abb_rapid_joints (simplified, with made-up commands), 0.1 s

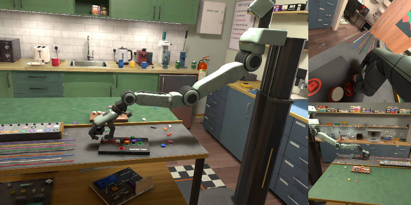R joints -17 53 42 3 -55 -4, 859 269 33, 7 3 -100, 93 35 7, 14, tips 22 34 124, 23 82 130, 7 52 89, -14 48 79. Torso joints 607. Base. Camera 614 1391 630, -1 -95 -31, -100 -1 7
MoveAbsJ [-17.2,53.1,42.5,2.7,-54.7,-4.2], v10, fine, tool0;
g_MoveTo 13.8;
Set_thumb [21.6,34.2,123.8];
Set_index [22.8,81.9,130.5];
Set_middle [7.4,52.1,89.1];
Set_ring [-13.5,48.3,79.3];
Set_torso [607.1];
Set_base [0.0,0.0,0.0];

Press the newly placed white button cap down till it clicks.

MoveAbsJ [-17.1,53.8,37.0,3.1,-50.2,-4.7], v300, fine, tool0;
g_MoveTo 19.4;
Set_thumb [22.6,28.2,131.8];
Set_index [22.7,81.8,130.4];
Set_middle [7.4,52.2,89.3];
Set_ring [-13.6,48.3,78.9];
Set_torso [605.6];
Set_base [0.2,0.0,0.0];
